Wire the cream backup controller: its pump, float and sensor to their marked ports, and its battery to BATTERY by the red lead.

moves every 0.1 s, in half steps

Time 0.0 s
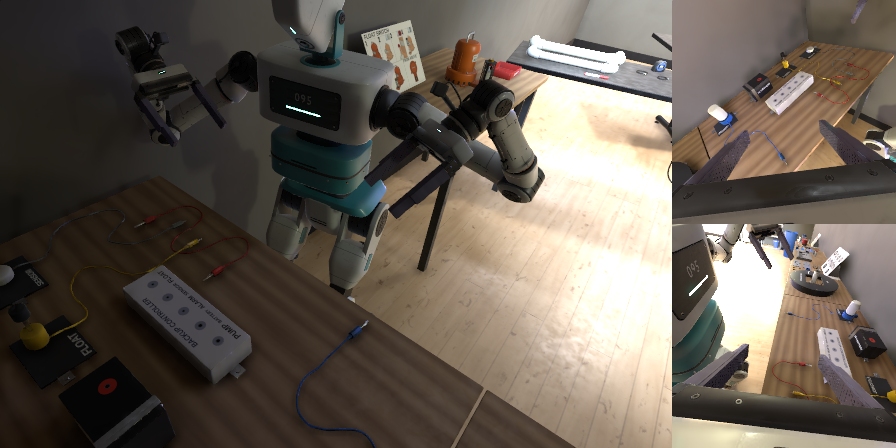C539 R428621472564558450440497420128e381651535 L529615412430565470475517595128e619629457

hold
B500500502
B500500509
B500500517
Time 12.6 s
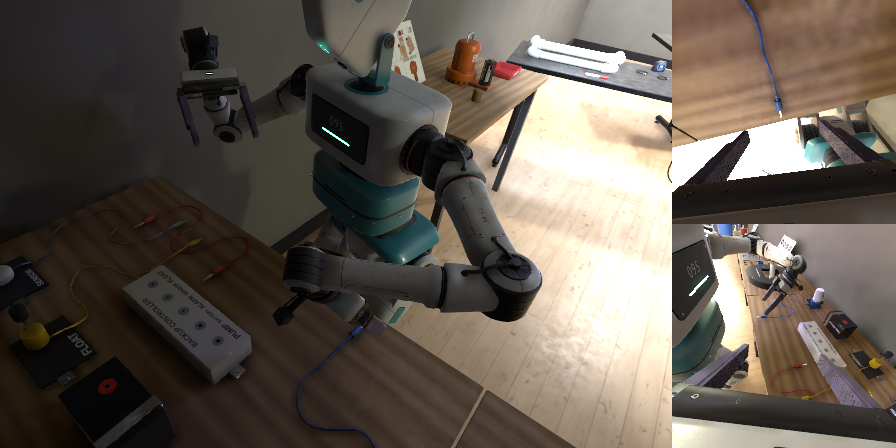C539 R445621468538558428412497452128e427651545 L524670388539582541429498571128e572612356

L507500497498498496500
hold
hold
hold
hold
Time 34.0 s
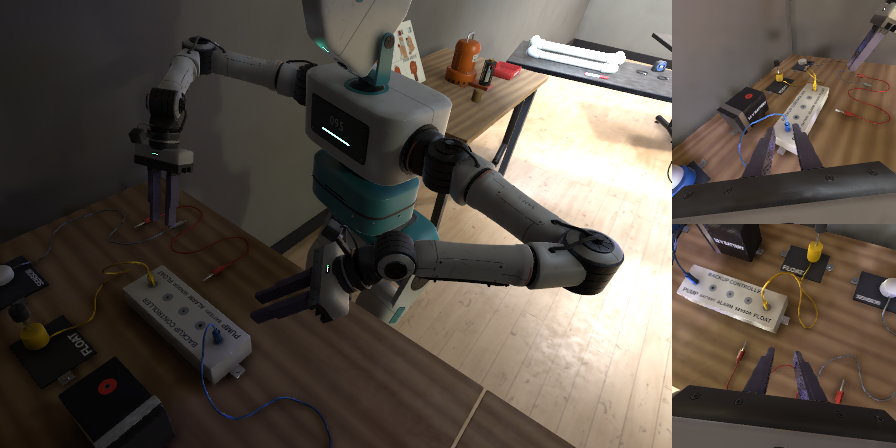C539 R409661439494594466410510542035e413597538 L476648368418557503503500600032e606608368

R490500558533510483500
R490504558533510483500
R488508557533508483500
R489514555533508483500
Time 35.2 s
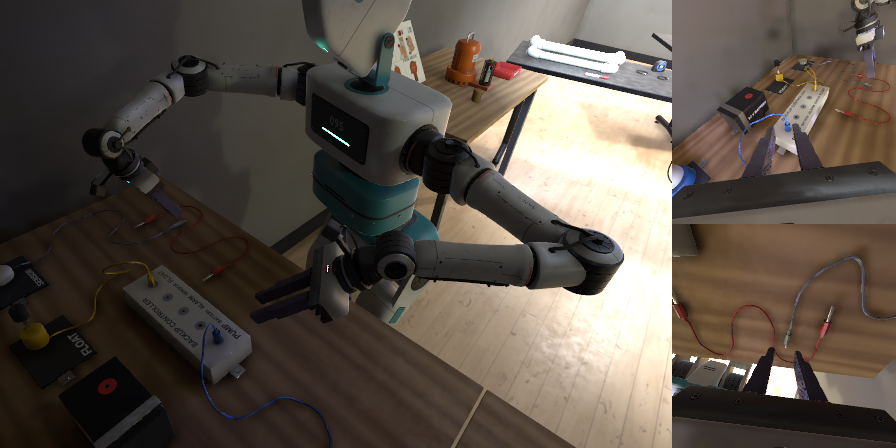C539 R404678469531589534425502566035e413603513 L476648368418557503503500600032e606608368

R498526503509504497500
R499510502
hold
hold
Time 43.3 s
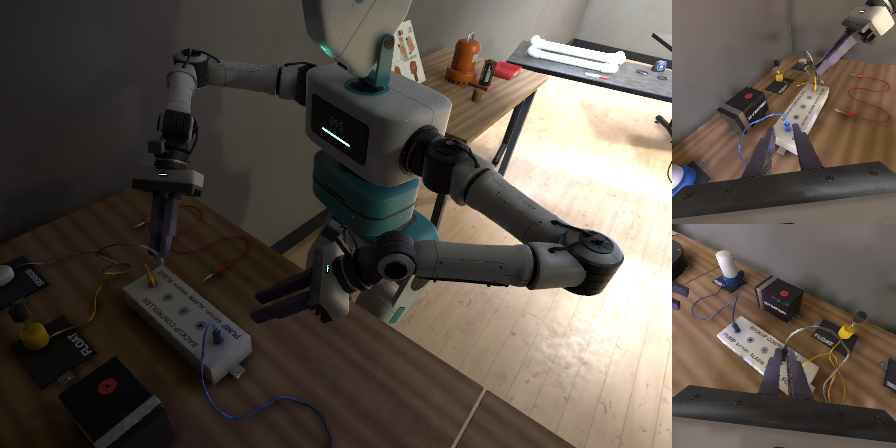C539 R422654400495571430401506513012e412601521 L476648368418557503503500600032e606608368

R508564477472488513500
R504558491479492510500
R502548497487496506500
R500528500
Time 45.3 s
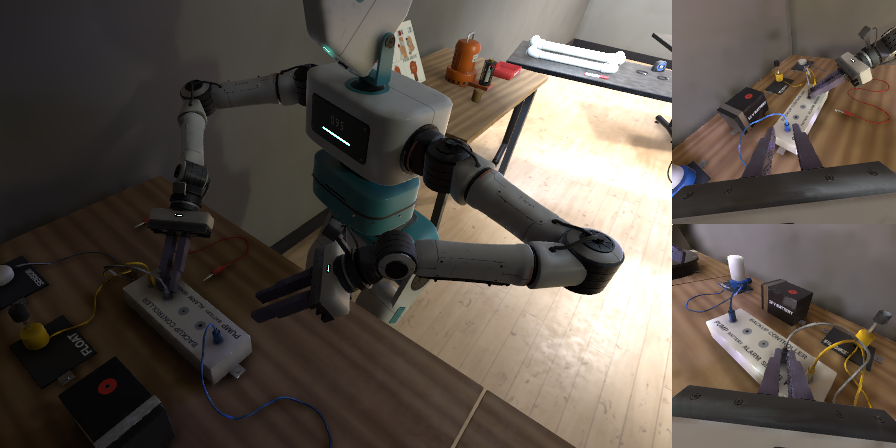C539 R423673396496553415400501505012e413622526 L476648368418557503503500600032e606608368

R501528506
R499518504508502498500
R501510503507502497500
R500502500504500498500
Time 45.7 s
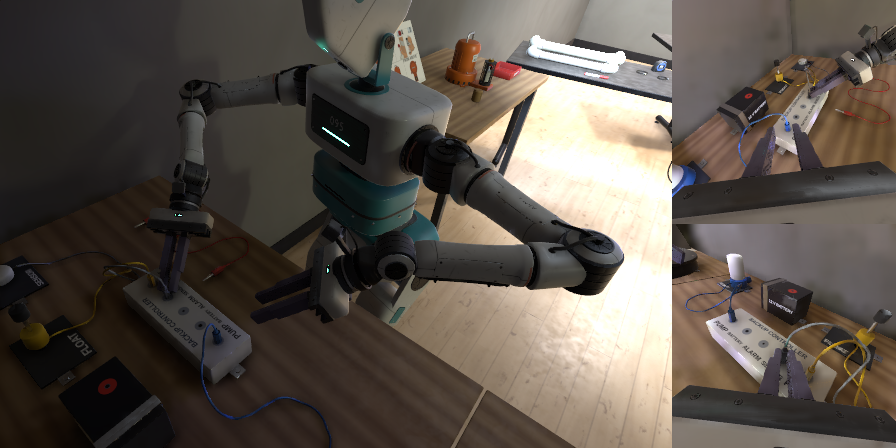C539 R423673396496555416400501506012e413621525 L476648368418557503503500600032e606608368

R500500500
hold
hold
R500500500500500500517
hold
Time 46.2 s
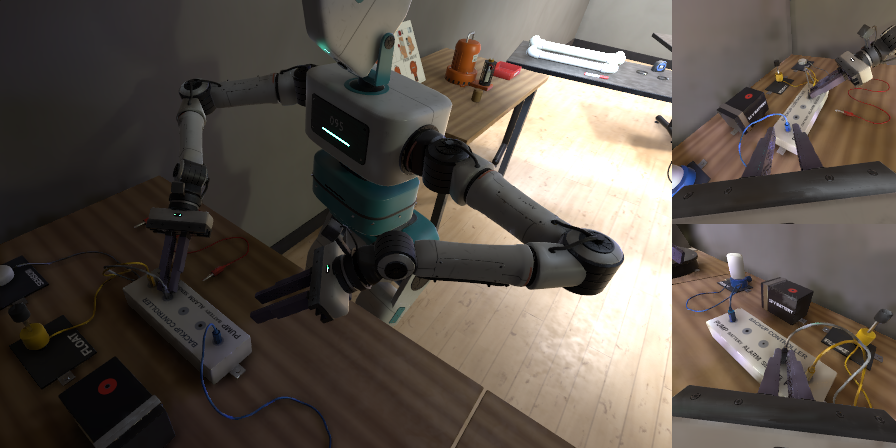C539 R423673396496555417400502505012e413621525 L476648368418557503503500600032e606608368

hold
hold
hold
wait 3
R501476520502502501509e496478517
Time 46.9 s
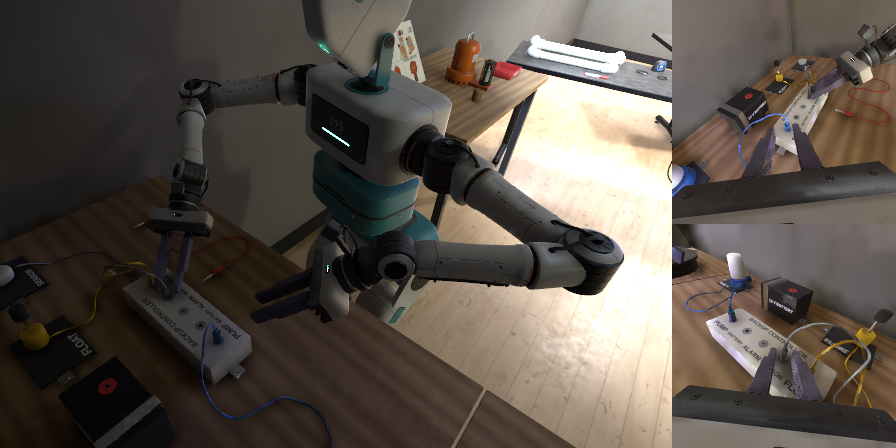C539 R423673396496555417400502505029e413621525 L476648368418557503503500600032e606608368

R501452539503504499500
R502434552503508499500
R503426557504512498500
R501420563504514498500e503454553
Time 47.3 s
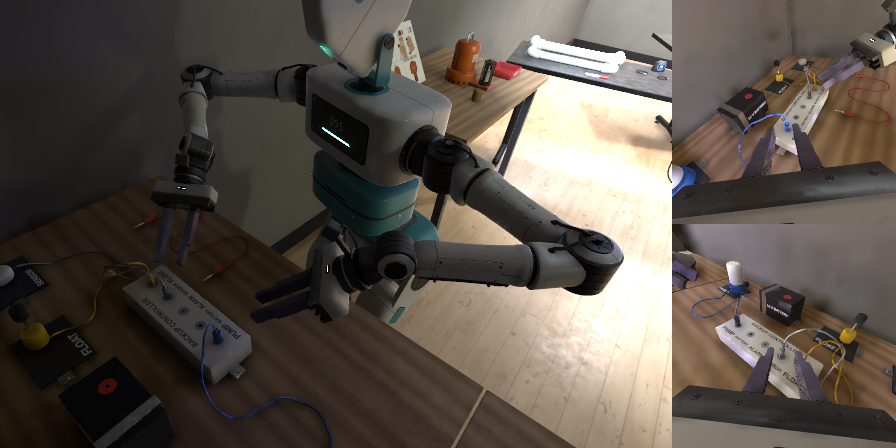C539 R423660407491557418401502512038e412613535 L476648368418557503503500600032e606608368

R496420567506516499500
R477440578507518497500
R458466588507518497500
R446486591507516497500
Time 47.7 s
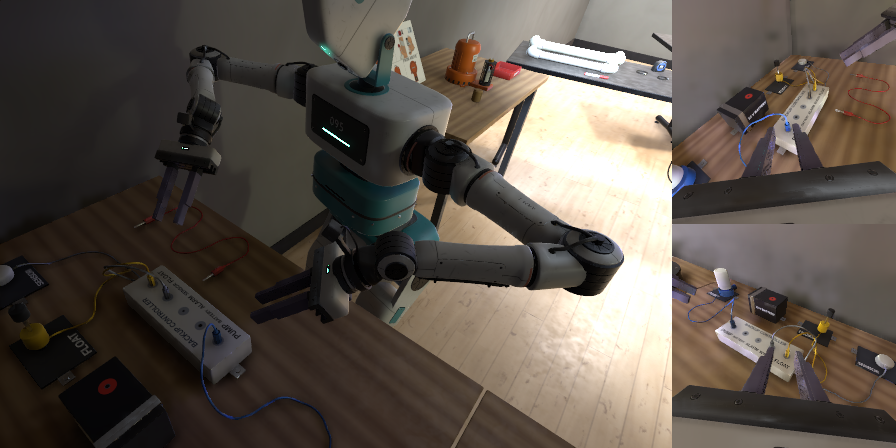C539 R419646424481560422403502525038e415606550 L476648368418557503503500600032e606609368

R441500593507518497500e533492587
R436510592507518497500
R434518591507518497500
R433524590506518499500
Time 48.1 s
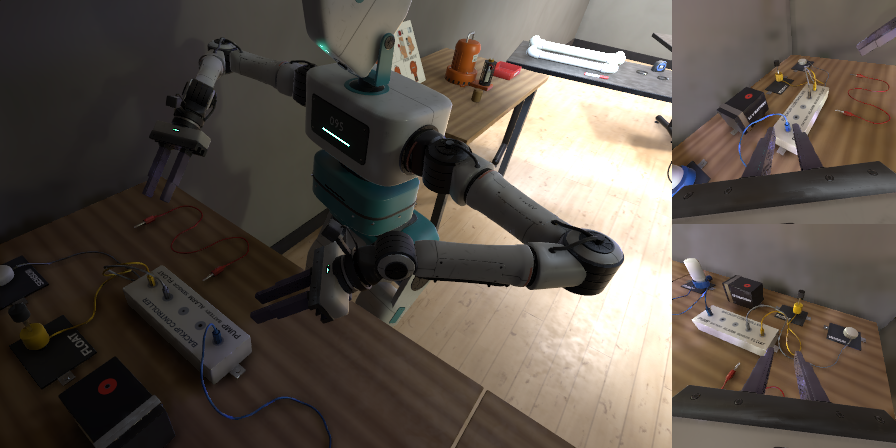C539 R405648445473564428407503538038e424606569 L476648368418557503503500600032e606608368

R433530585507518500500
R438540581508518498500
R442554577507518497500
R450566568506518499500
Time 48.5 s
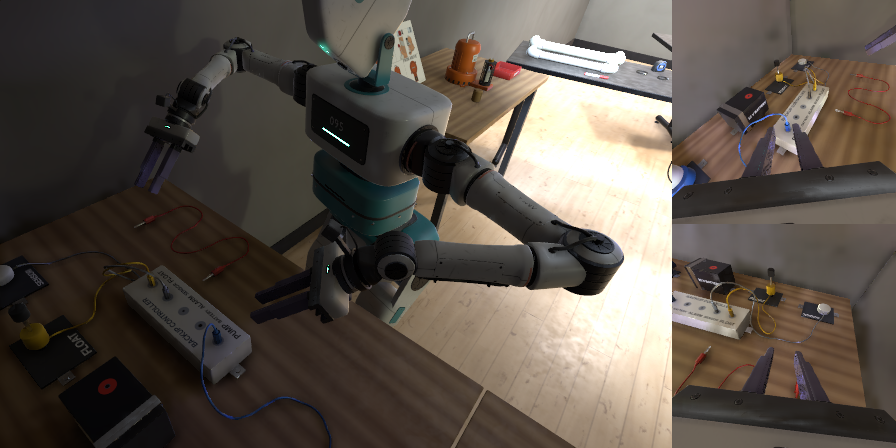C539 R391657463464568436413502550038e432608580 L476648368418557503503500600032e606608368

R459576554506518499500
R473576537506516499500
R483570522506512499500
R492560512504510501500
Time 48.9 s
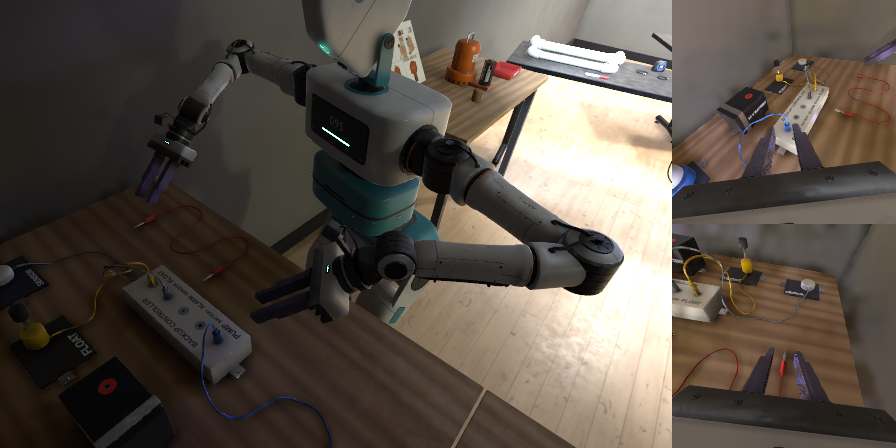C539 R384673472458570443420500560038e434610581 L476648368418557503503500600032e606608368

R497548505503508499500
R499528502
hold
hold
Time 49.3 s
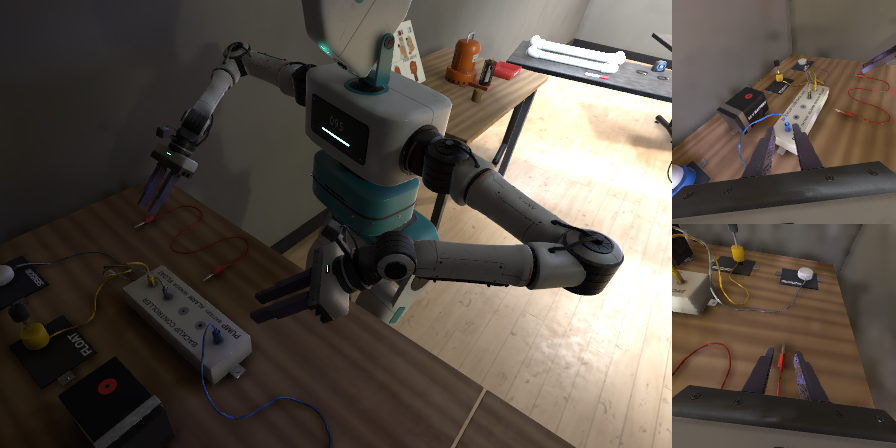C539 R384680473456571445422500562038e432611580 L476648368418557503503500600032e606608368

R500500500
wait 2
R501520498500500500494
R499538497499498502500
R498538496
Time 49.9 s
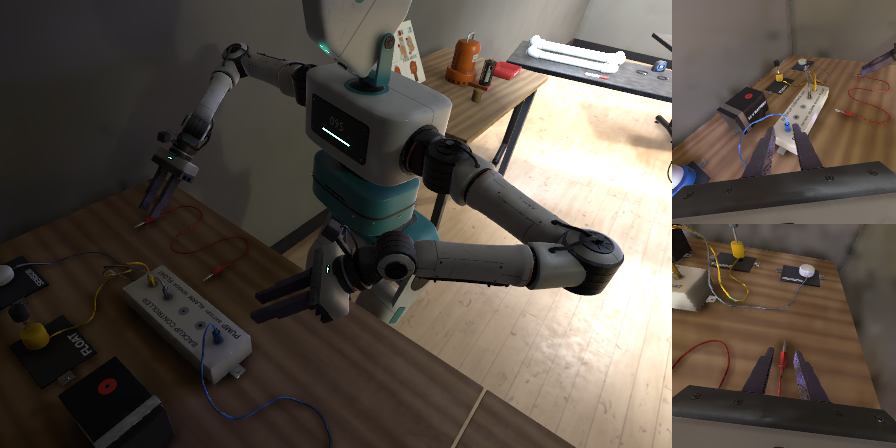C539 R384684473456571445421500562038e431612579 L476648368418557503503500600032e606608368

R498530499e489500488
R500516500
hold
hold
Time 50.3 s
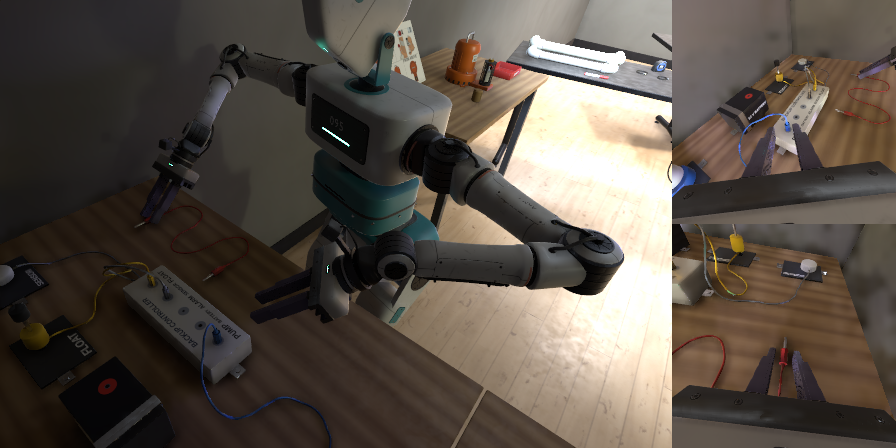C539 R383688472456570444421500562032e430612577 L476648368418557503503500600032e606608368

R502500501500500500468
hold
R500500500
hold
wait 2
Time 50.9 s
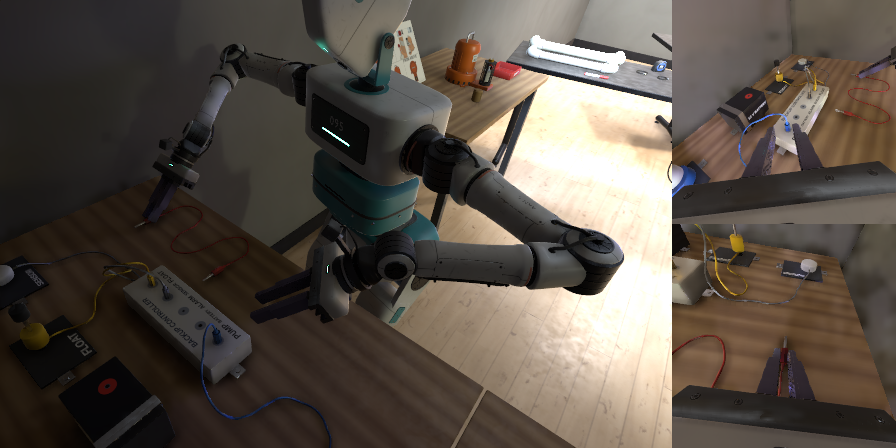C539 R384688472456570444421500562014e430612577 L476648368418557503503500600032e606608368

R502472497502506494500
R504444493502510487500
R512428486500516478500
R517424478501520474500
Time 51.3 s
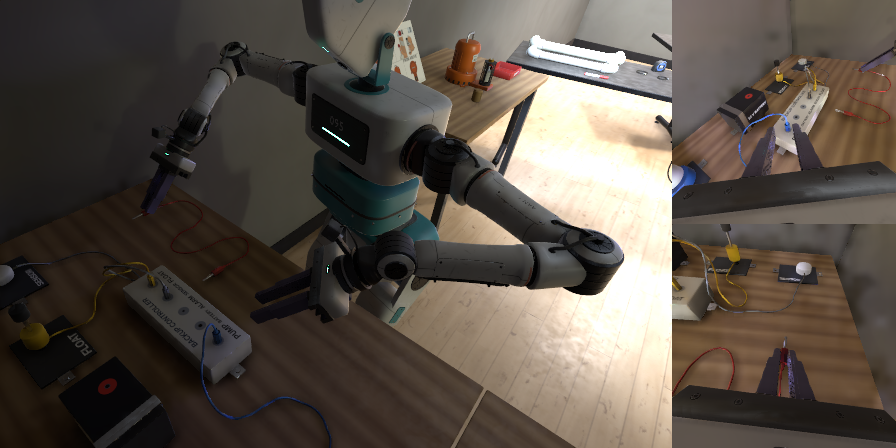C539 R385678471459575448427507568014e430610577 L476648368418557503503500600032e606608368

R523426470502522472500
R528428461500522471500
R533434455500522471500
R536442450500522471500
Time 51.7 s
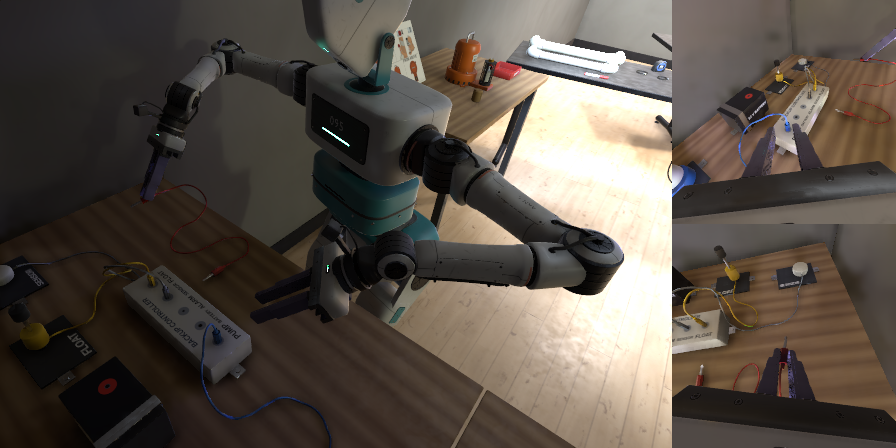C539 R391662463468583454442521579014e423606568 L476648368418557503503500600032e606608368

R539450445500522471500e466468429
R542456441500522471500
R544460438502522472500
R543466435499522473500
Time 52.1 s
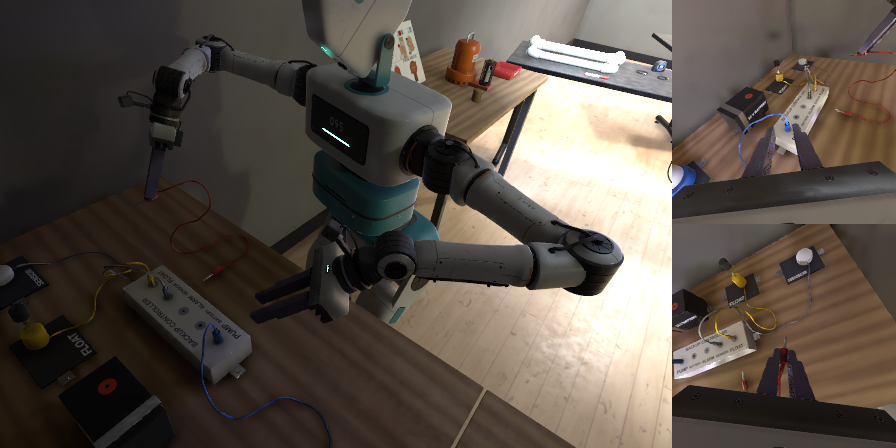C539 R400652450480589460463531587014e416600552 L476648368418557503503500600032e606609368

R543472435499522473500
R542476437500522471500
R542480434500522471500
R543484435499522473500
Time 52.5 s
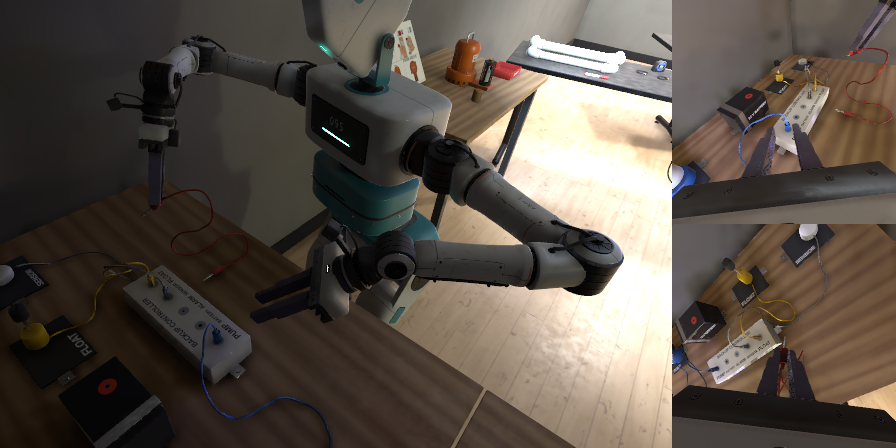C539 R410646435493592462486537592014e413596535 L476648368418557503503500600032e606609368

R543486435499524473500
R542488434499524473500e502490436
R542490434499522473500e504492436
R541492436499522473500e507496440
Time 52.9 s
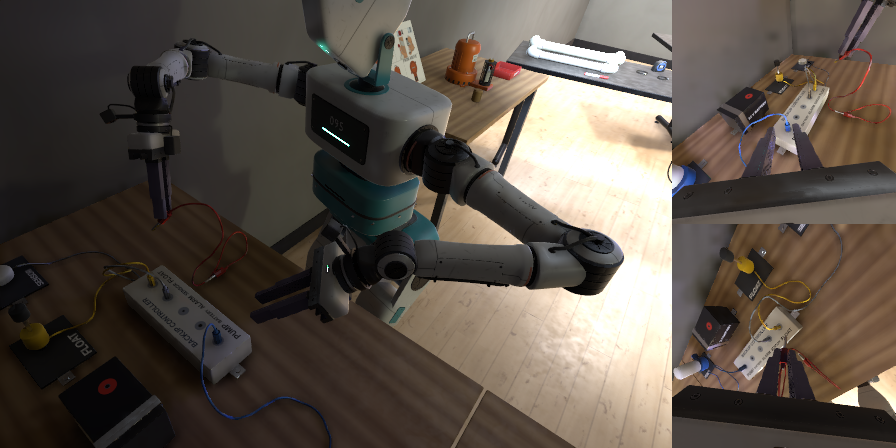C539 R420643421506592462511537592014e413594520 L476648368418557503503500600032e606608368

R541496436500522471500
R539498435498522470500
R538500436497522472500
R537502438499522473500
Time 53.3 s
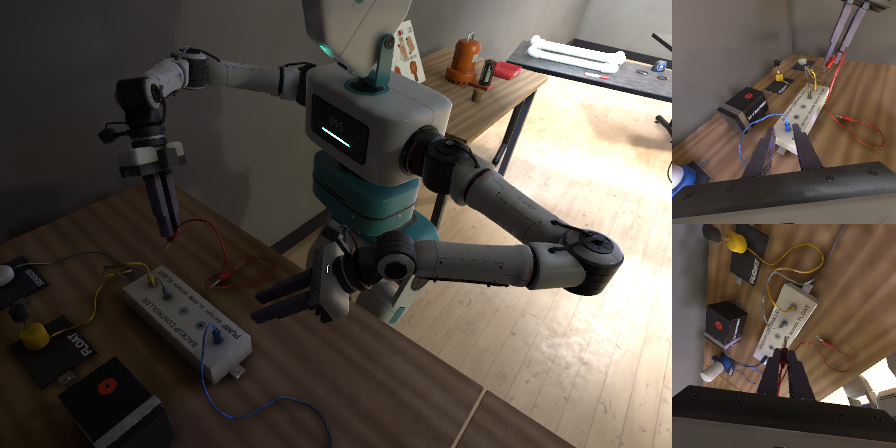C539 R428643406520589460535531588014e416596507 L476648368418557503503500600032e606608368

R538504439499522473500
R537510438499524473500
R536516440500524471500
R534524441500522471500
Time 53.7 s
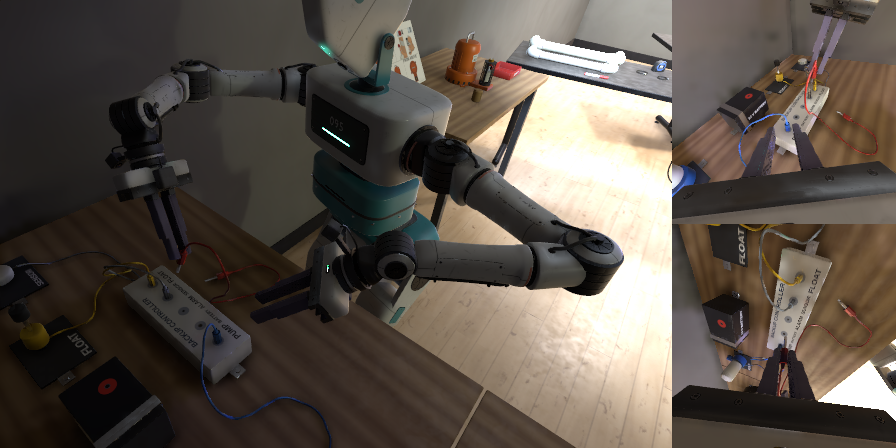C539 R437645392532584456556521580014e419600496 L476648368418557503503500600032e606608368

R531532446499522473500
R528540451499522473500
R521550461499522473500
R513556470498522474500
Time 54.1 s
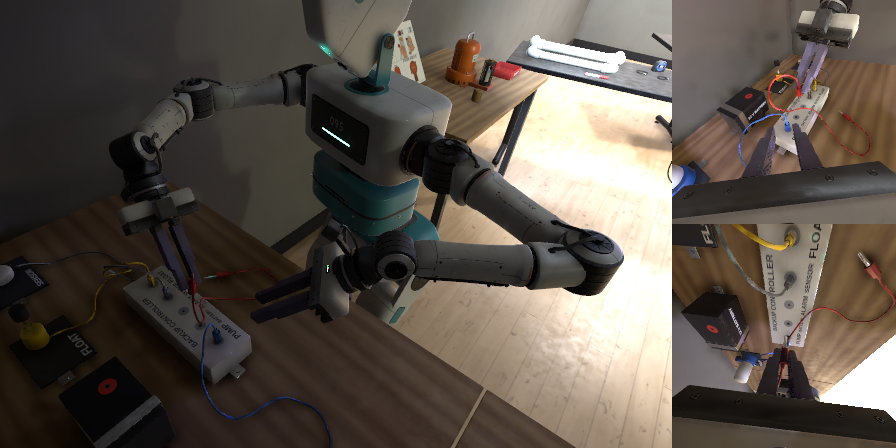C539 R443654382542576450571507570014e422609490 L476648368418557503503500600032e606608368

R505552482498516482500
R502542494499508490500
R501524498501504496500
hold
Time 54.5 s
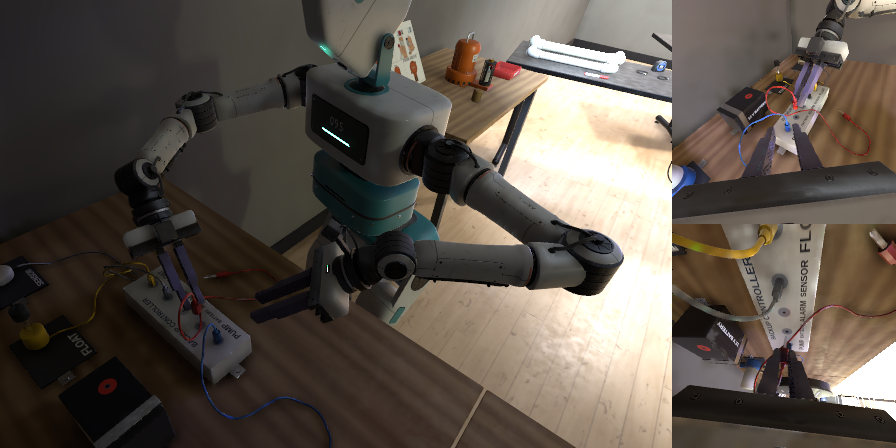C539 R444663379545571446577500563014e422616490 L476648368418557503503500600032e606608368

R499502502
hold
R500500500
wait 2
R502506501
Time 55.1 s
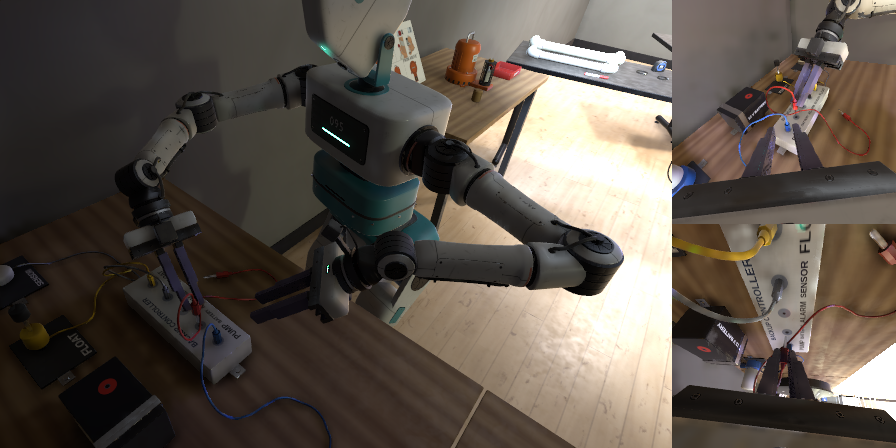C539 R444664379544572446578500563014e422616490 L476648368418557503503500600032e606608368

R502512501498500499500
R502514501
R502512501
R500514500
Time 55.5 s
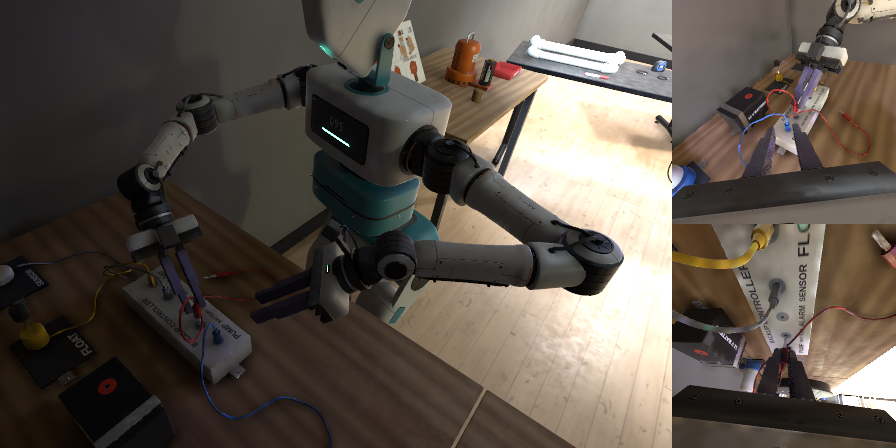C539 R444666379545571446577500563014e422618491 L476648368418557503503500600032e606608368

R500516500
R500516500
R500518500
R500514500
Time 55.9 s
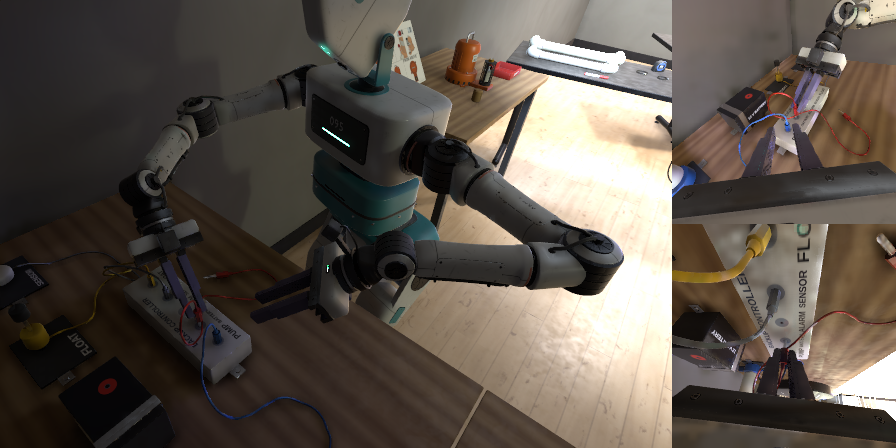C539 R444669379545571445577500563014e422619491 L476648368418557503503500600032e606608368

R500514500
hold
hold
hold
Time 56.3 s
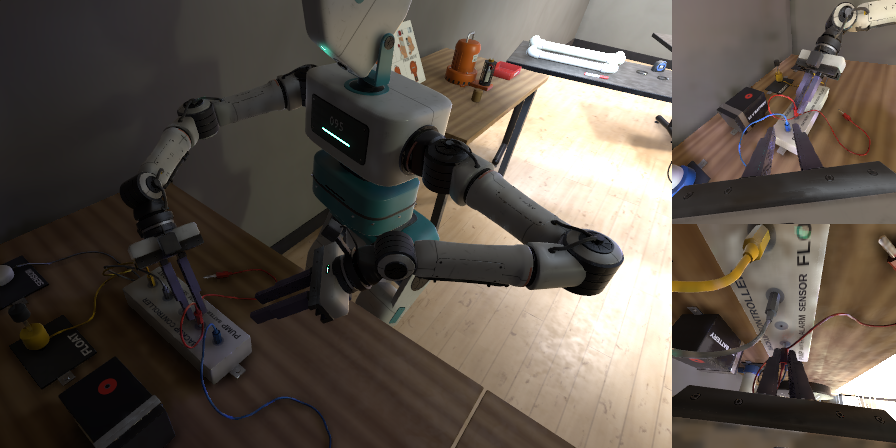C539 R444671379545571445577500563014e422620491 L476648368418557503503500600032e606608368

L486512522499500497494
L471526548501498496500
L459536564500498493500
L453542574499498490500
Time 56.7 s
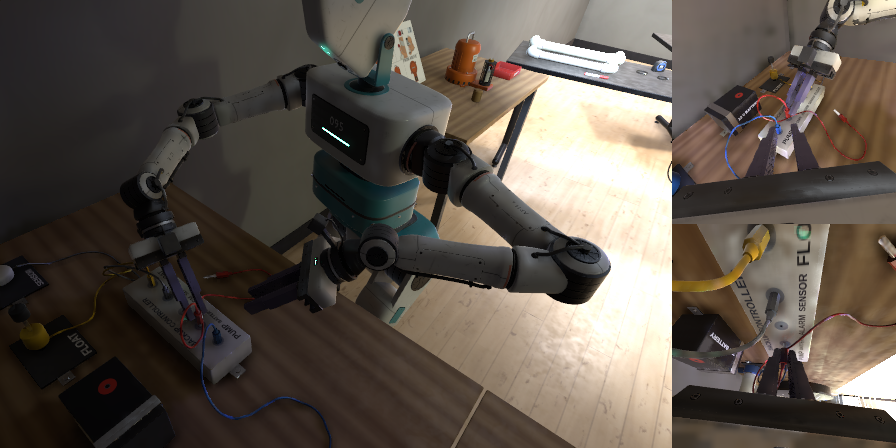C539 R444671379545571445578500563014e422620491 L470653377420560502502500600026e598611363

L449546579501496491500
L449546579500496493500
L448550578498496492500e381538481
L447554575499496490500
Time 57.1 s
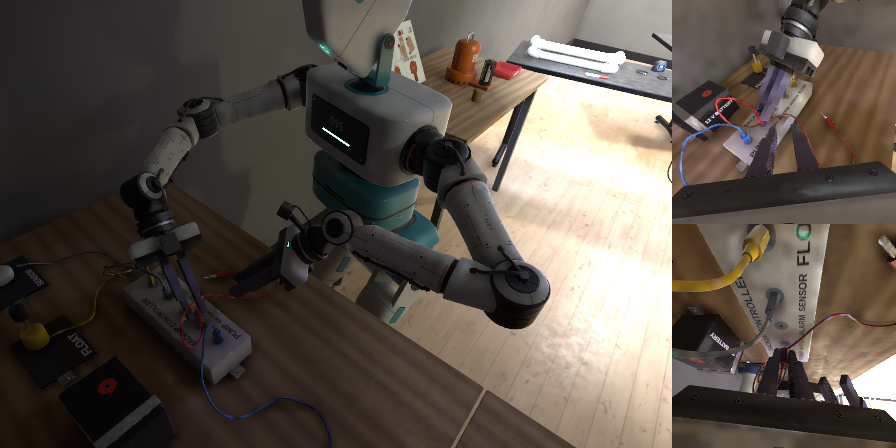C539 R444671379545571445578500563014e422620491 L459664395424565500500500600026e574619357

L451560559501496491500
L458566542500496493500
L466566523499498494500
L472562506501500496500e468528512
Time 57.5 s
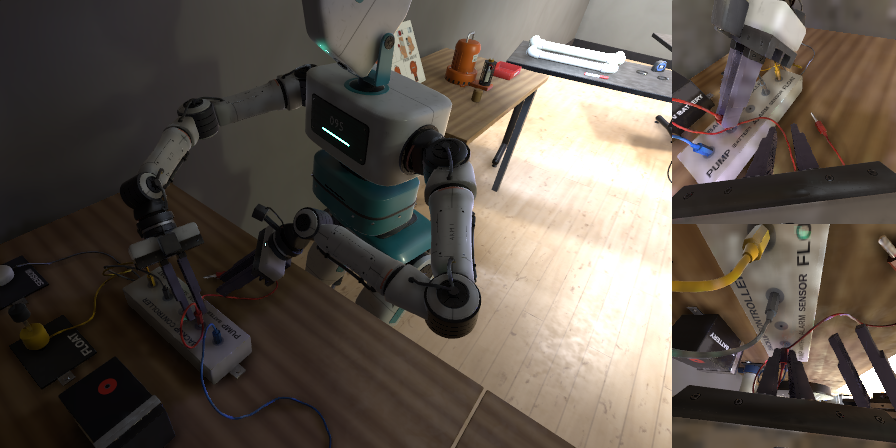C539 R444671379545571445578500563014e422620491 L449678405428570498497500600026e555629359

L479552498e479518510
L487538498500500500500
L506520487500498500500
L528504473500496500500
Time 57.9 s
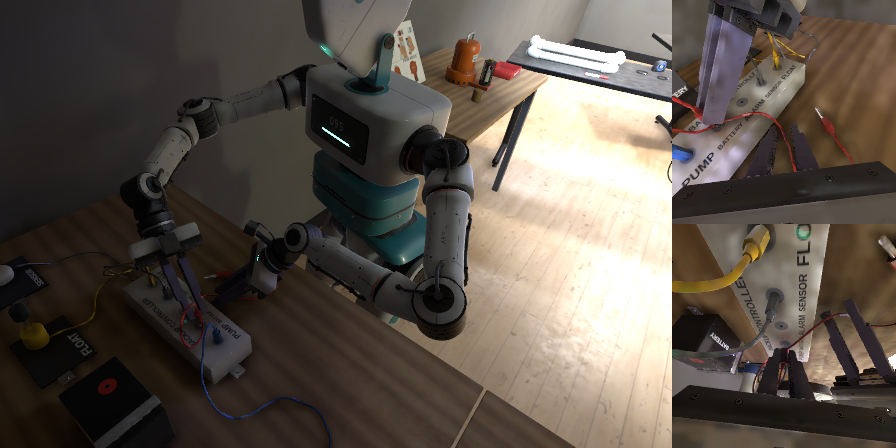C539 R444671379545571445577500563014e422620491 L447687404429571497496500600026e554632360

L547498462500494500500
L557498454500492500500
L557498451500494500500
L552498455500494500500e567472497
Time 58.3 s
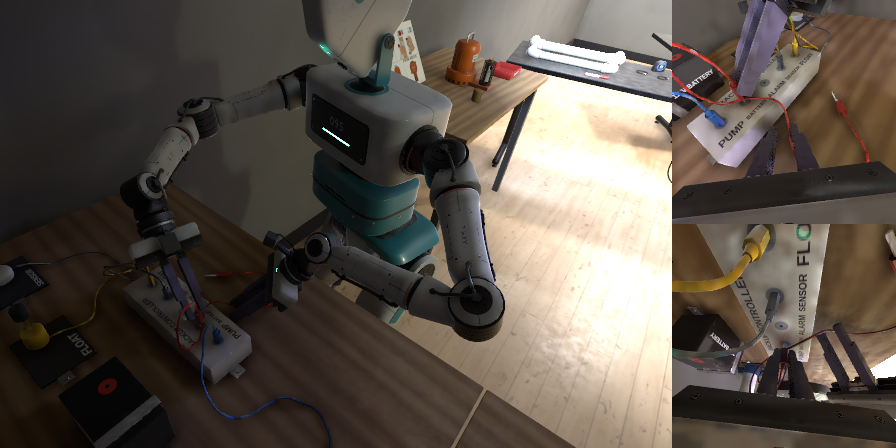C539 R444671379545571445578500563014e422620491 L458687394429571494491500600026e569629358

L543498464500494500500
L535498473500496500500
L520500484
L506500494
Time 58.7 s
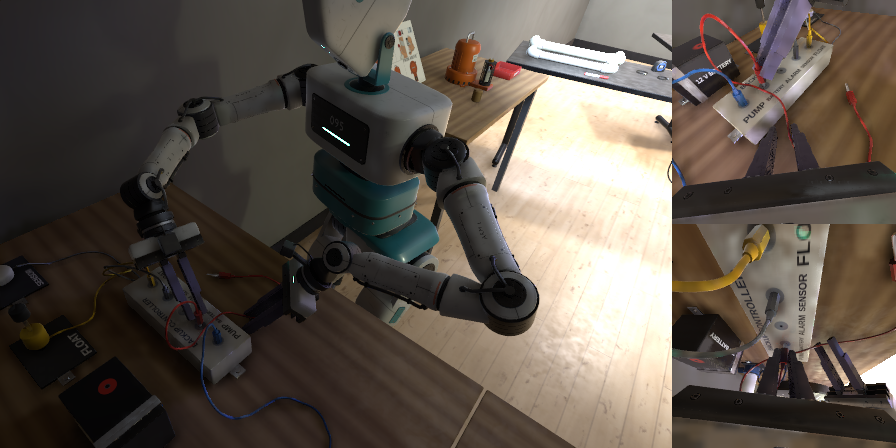C539 R444671379545571445578500563014e422620491 L466686388429570492488500599026e579625359

hold
hold
hold
hold
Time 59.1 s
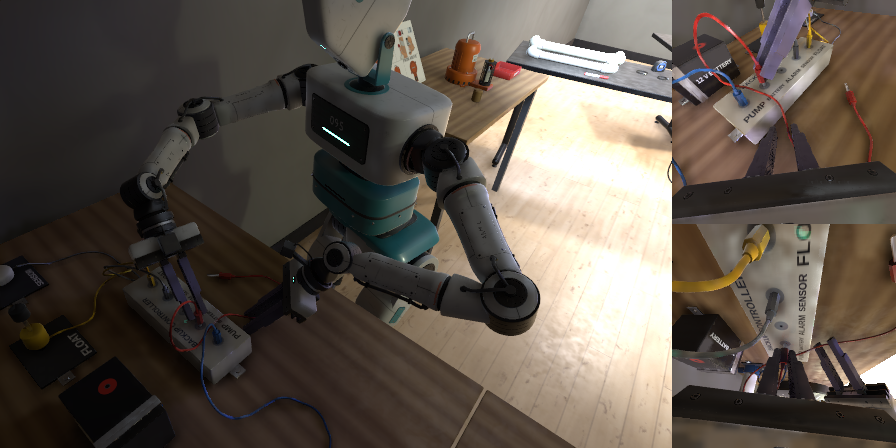C539 R444671379545571445578500563014e422620491 L466686388429570492488500599026e579625359

hold
hold
hold
R499516502
R499532502502500501500
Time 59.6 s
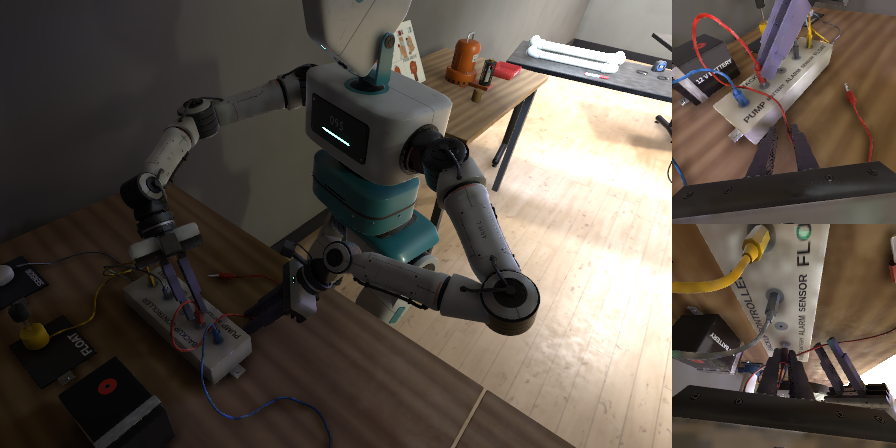C539 R444671379545570445577500563014e422620491 L466686388429570492488500599026e579625359

R498540503504500501500
R498546503506500502500
R497538505505500503500 L499502497
R497536505
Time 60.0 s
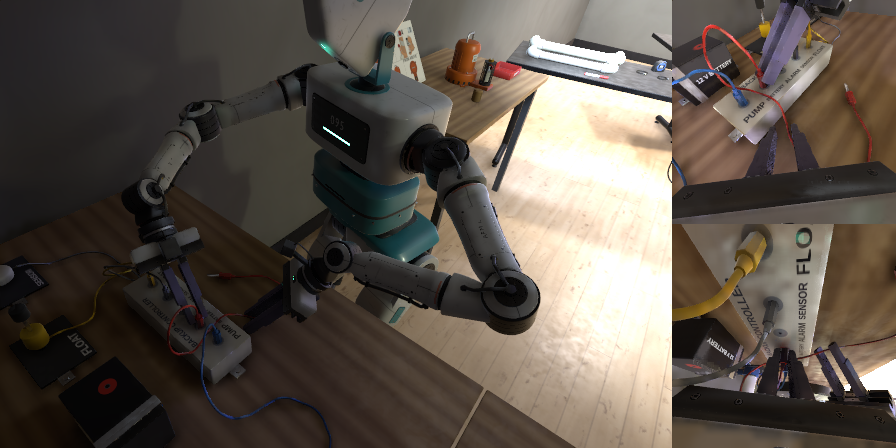C539 R444674379545570445578500563014e423622491 L466686388429570492488500599026e579625359

R497528505
R498520503
R499508502506500502500
R500496500504500501500
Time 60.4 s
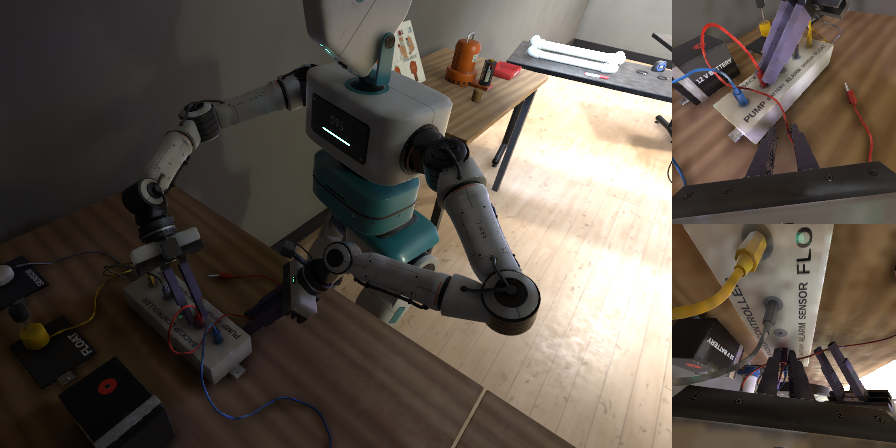C539 R444674379545570445578500563014e423622491 L466686388429570492488500599026e579625359

R500494500
hold
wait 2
R500500500
hold
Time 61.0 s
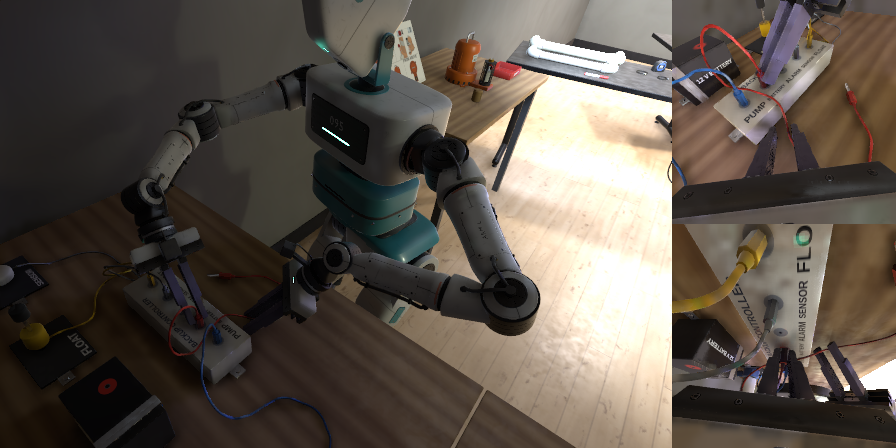C539 R444674379545571446578499563014e423621490 L466686388429570492488500599026e579625359

hold
hold
R500500500500500500518
hold
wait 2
